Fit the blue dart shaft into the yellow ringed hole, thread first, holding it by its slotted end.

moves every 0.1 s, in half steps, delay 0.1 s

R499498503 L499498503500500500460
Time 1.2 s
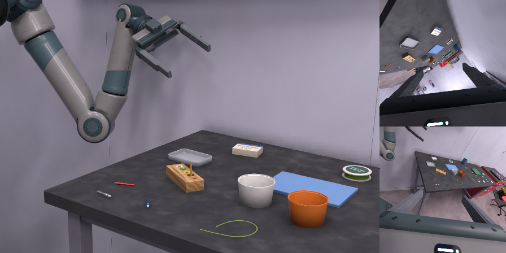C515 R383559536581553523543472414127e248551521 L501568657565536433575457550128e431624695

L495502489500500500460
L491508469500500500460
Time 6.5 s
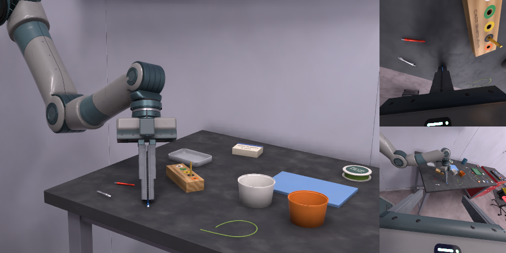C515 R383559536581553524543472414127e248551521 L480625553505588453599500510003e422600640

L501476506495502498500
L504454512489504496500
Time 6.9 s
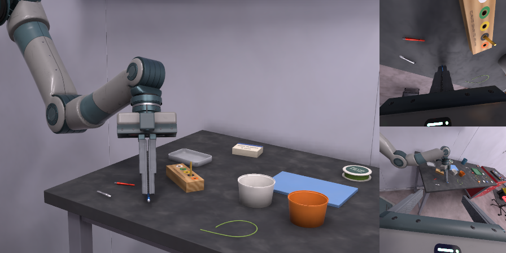C515 R383559536581553524543472414127e248551521 L481620554506585448600498508003e422602641

L524436544460512486500
L532440556457514486500
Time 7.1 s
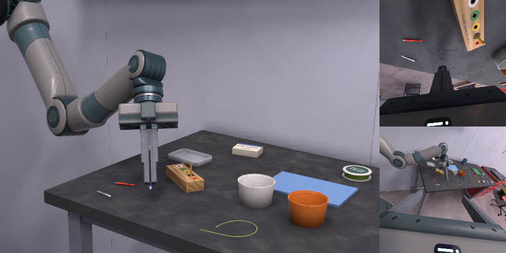C515 R383559536581553524543472414127e248551521 L483614557507579439600495505003e422605645

L539448570457514486500
L549454581457514486500
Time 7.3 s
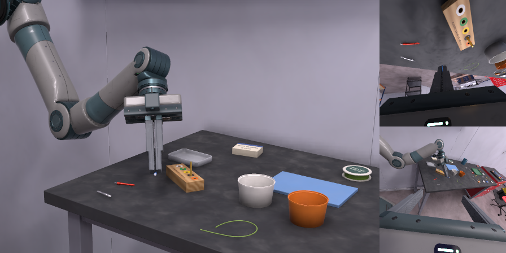C515 R383559536581553524543472414127e248551521 L486609563507570429600491502003e422609650

L555462593457514486500
L563468600459512485500
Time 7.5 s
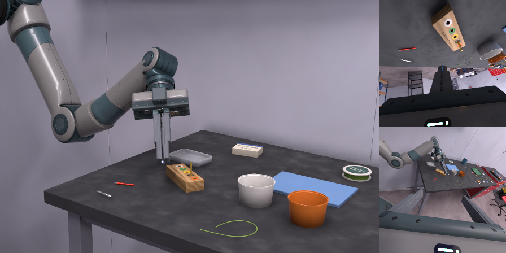C515 R383559536581553524543472414127e248551521 L491606570507560420599487499003e423613656

L561476599468510489500
L554484587479508488500
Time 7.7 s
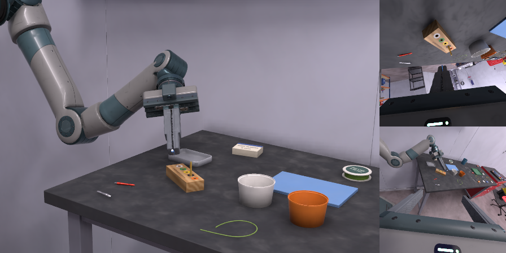C515 R383559536581553524543472414127e248551521 L496604579506551414599483498003e425616662

L535490556491520464500
L517496530500536433500
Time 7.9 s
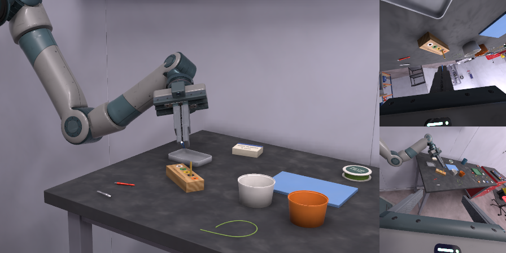C515 R383559537581553524543472414127e248551521 L500603584506547412597477495003e428616667

L505498511507550405500
L500498504509558388500
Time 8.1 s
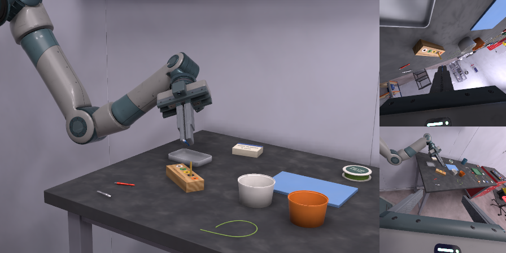C515 R383559536581553524543472414127e248551521 L501603585506547412586453481003e430617672

L499498503508562382500
L499498503509566379500
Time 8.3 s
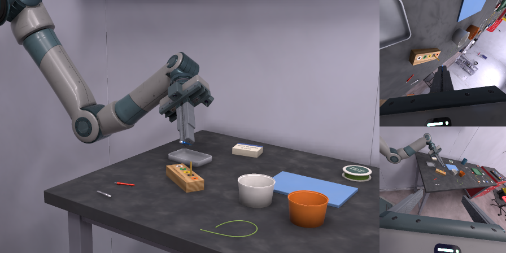C515 R383559536581553524543472414127e248551521 L501603585507547412560428466003e434618679

L499498503509566379500
L499498503508566377500
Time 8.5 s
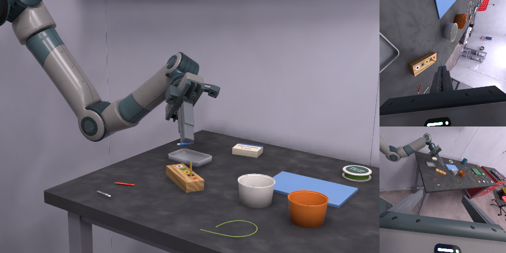C515 R383559536581553524543472414127e248551521 L501603585506547412523413456003e437617685

L499498503508566377500
L497498504508566377500
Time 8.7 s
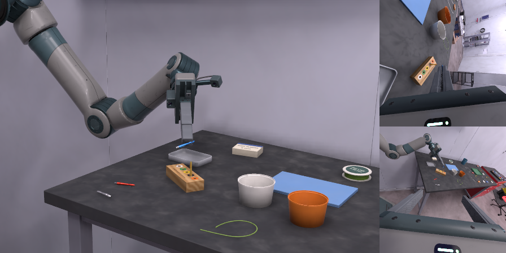C515 R383559536581553524543472414127e248551521 L501603585506547412482413453003e440616691

L499498503510564377500
L499498503509564379500
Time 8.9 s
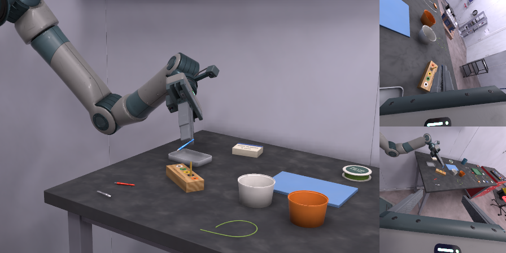C515 R383559536581553524543472414127e248551521 L501603585506547412444428458003e444614696

L499498503507560385500
L500500504507556396500
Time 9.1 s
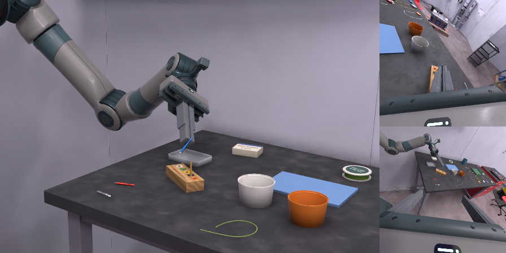C515 R383559536581553524543472414127e248551521 L501603585506547412416454470003e447612700

L500516504506544419500
L500530504506532439500
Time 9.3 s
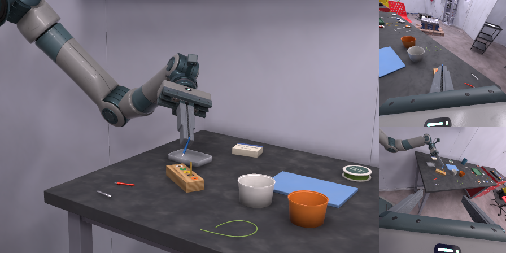C515 R383559536581553524543472414127e248551521 L501604585506546412404480483003e449610704

L499536503503520461500
L499530503500514473500
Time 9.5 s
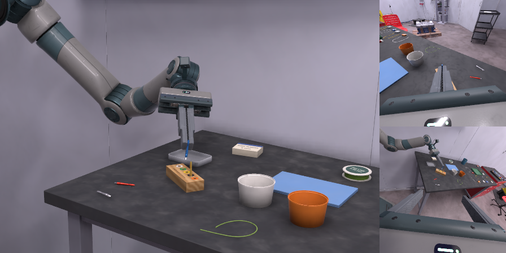C515 R383559536581553524543472414127e248551521 L501607585506547412401493490003e448611705

L499516503
L499506503501504493500
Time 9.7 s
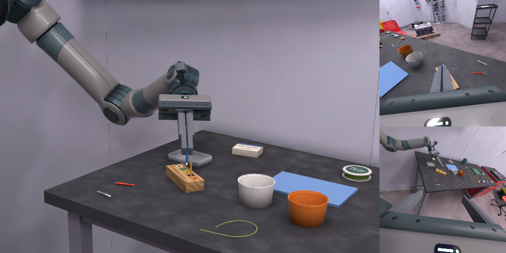C515 R383559536581553524543472414127e248551521 L501609585506546411400499493003e448611706

hold
L499498503
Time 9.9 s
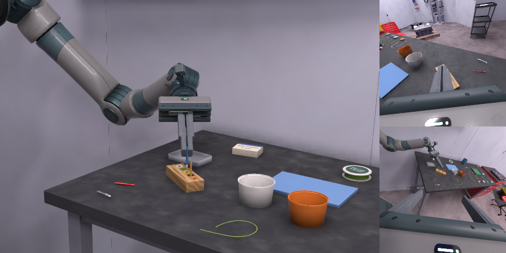C515 R383559536581553524543472414127e248551521 L501609585506546412400500494003e448611706

hold
hold
L499506503497500499500e492508493
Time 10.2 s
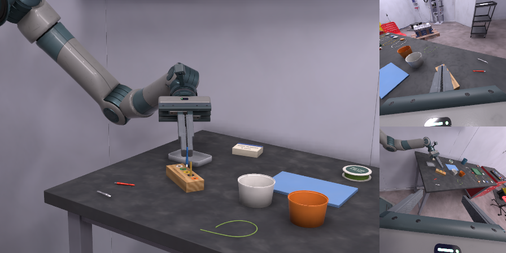C515 R383559536581553524543472414127e248551521 L501609585506547412400500494003e448611706

L500512500
L498516501
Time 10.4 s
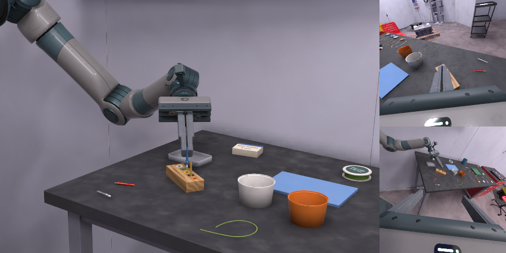C515 R383559536581553524543472414127e248551521 L501610585506546411400500494003e447612706

L498514501
L499512503
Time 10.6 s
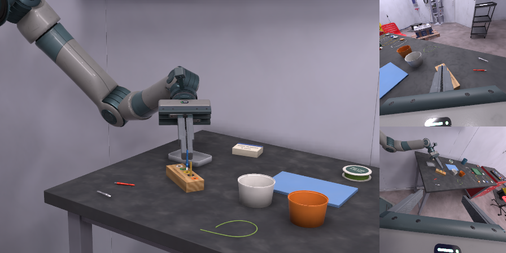C515 R383559536581553524543472414127e248551521 L501612585506546411400500494003e446613706

L499512503
L499512503
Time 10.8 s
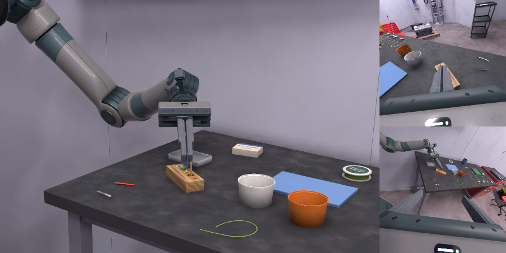C515 R383559536581553524543472414127e248551521 L501613585506546411400500494003e446613706

L499514503
L499512503
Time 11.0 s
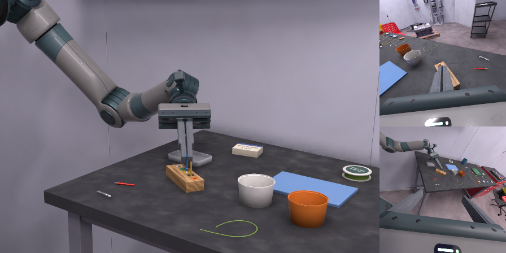C515 R383559536581553524543472414127e248551521 L501614585506546411400500494003e446613706

L499512503
L501508502
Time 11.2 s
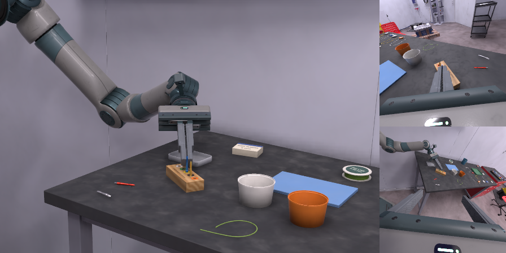C515 R383559536581553524543472414127e248551521 L501616585506546411400500494003e445614706

L501506502
L499504503
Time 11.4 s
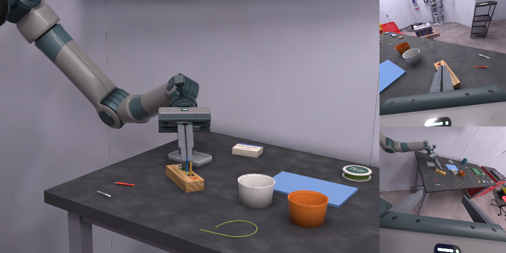C515 R383559536581553524543472414127e248551521 L501616585506546411400500494003e445614706

hold
L499500503
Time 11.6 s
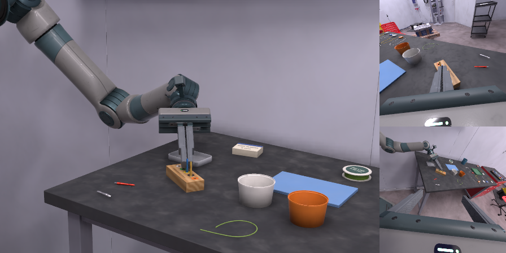C515 R383559536581553524543472414127e248551521 L501616585506545411400501493003e445614706

L499500503500500500500
hold
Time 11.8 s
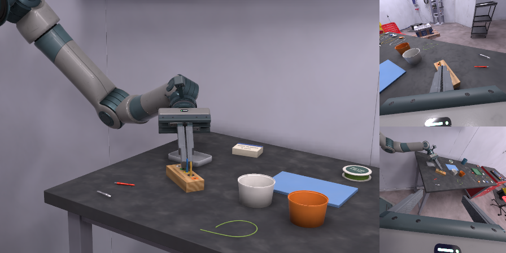C515 R383559536581553524543472414127e248551521 L501616585506545411400501493003e445614706

hold
hold
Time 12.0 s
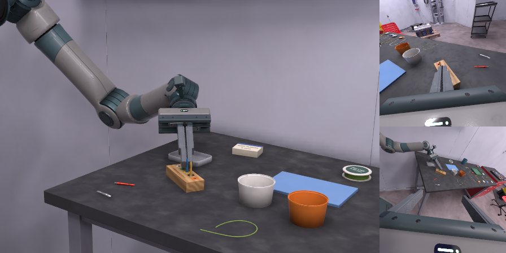C515 R383559536581553524543472414127e248551521 L501616585506545411400501493003e445614706

hold
hold
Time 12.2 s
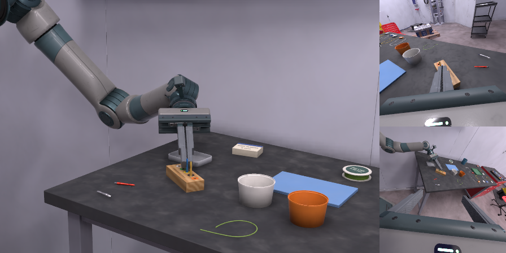C515 R383559536581553524543472414127e248551521 L501616585506545411400501493003e445614706

hold
hold
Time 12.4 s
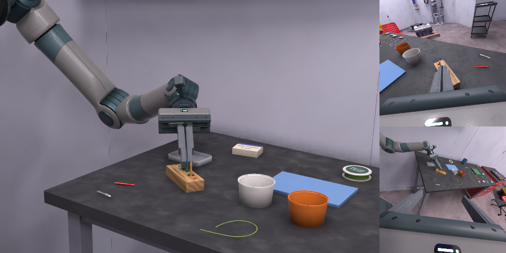C515 R383559536581553524543472414127e248551521 L501616585506545411400501493003e445614706

hold
hold
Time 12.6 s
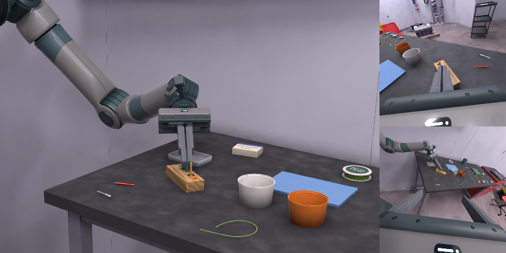C515 R383559536581553524543472414127e248551521 L501616585506545411400501493003e445614706

hold
hold
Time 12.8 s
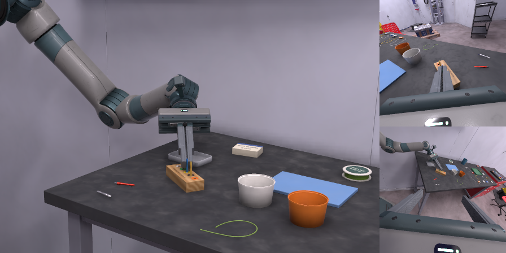C515 R383559536581553524543472414127e248551521 L501616585506545411400501493003e445614706

L499500503500500500511
hold
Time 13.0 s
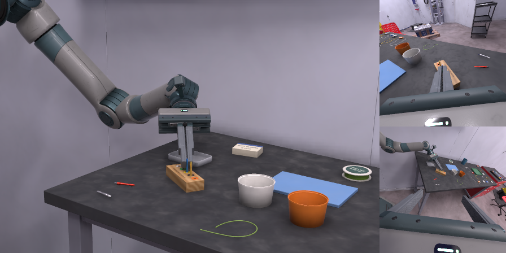C515 R383559536581553524543472414127e248551521 L501617585506545411400501493011e445614706

hold
hold
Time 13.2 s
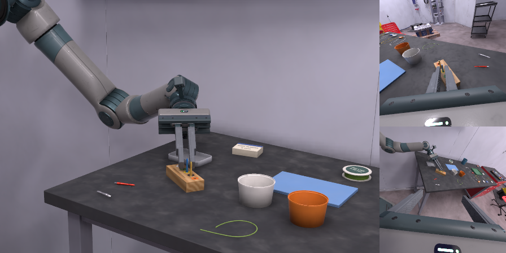C515 R383559536581553524543472414127e248551521 L501617585506545411400501493014e445614707

L499490507
L498476514
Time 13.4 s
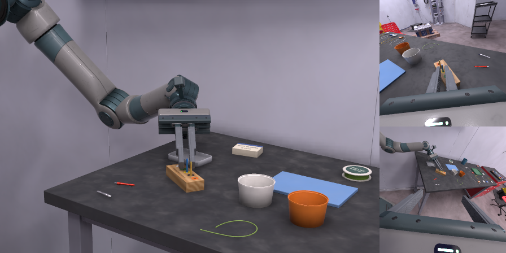C515 R383559536581553524543472414127e248551521 L501617585506545411400501493014e445614707

L499452525
L497426535
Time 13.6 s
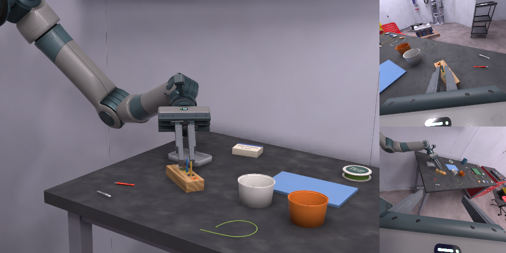C515 R383559536581553524543472414127e248551521 L501614587506545411400501493014e445614708

L496404538
L498392537
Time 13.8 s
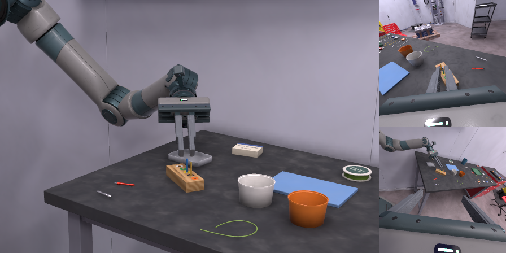C515 R383559536581553524543472414127e248551521 L500606590507545411400501493014e448612710

L496398529
L497416521
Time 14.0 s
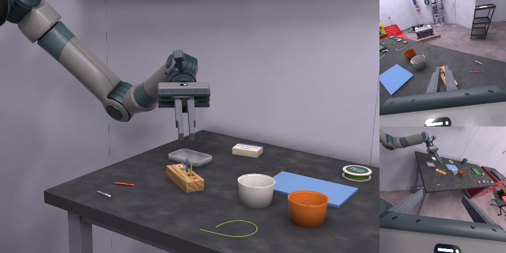C515 R383559536581553524543472414127e248551521 L500597593507545411400501493014e451608712

L498442514
L500468509
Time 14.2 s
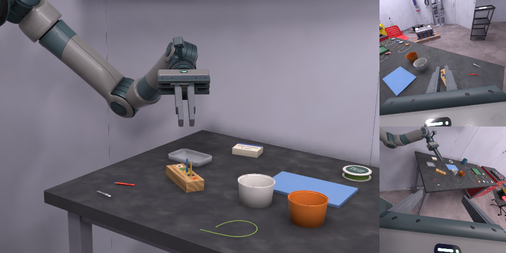C515 R383559536581553524543472414127e248551521 L500591594506545411400501493014e453606712

hold
hold
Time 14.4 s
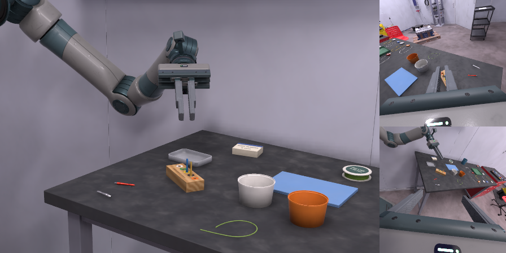C515 R383559536581553524543472414127e248551521 L500590594506545411400501493014e454605712

hold
hold
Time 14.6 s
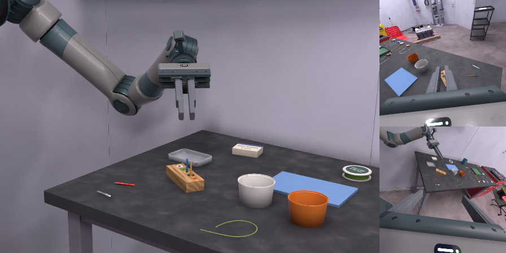C515 R383559536581553524543472414127e248551521 L500590594506545411400501493014e454605712

hold
hold
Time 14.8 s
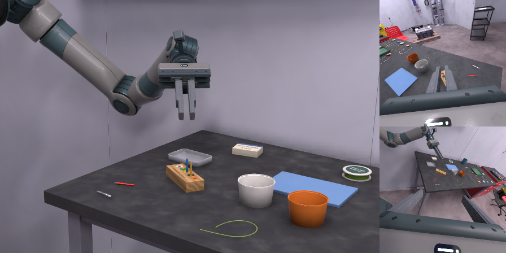C515 R383559536581553524543472414127e248551521 L500590594506545411400501493014e454605712

hold
hold
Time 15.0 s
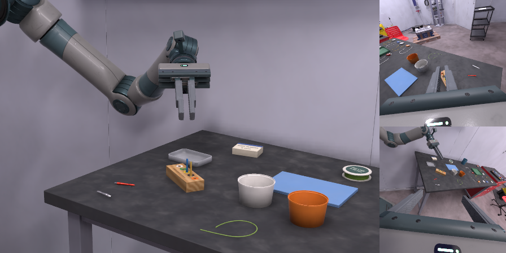C515 R383559536581553524543472414127e248551521 L500590594506545411400501493014e454605712

hold
hold
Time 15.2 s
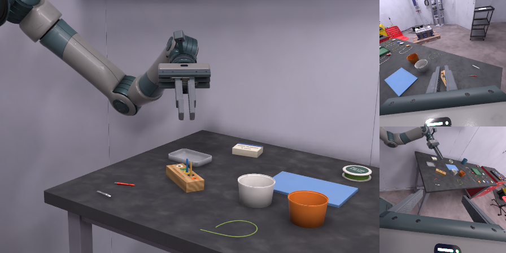C515 R383559536581553524543472414127e248551521 L500590594506545411400501493014e454605712

done
